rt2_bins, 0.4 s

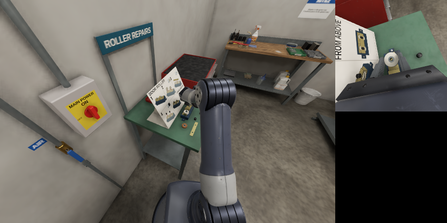R 702 57 90, 59 -24 -77, -36 -93 2, 39. Base. Camera 22 162 669, 69 7 -72, 11 -99 0

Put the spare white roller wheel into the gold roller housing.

0 128 128 126 128 128 128 255 128 128 128
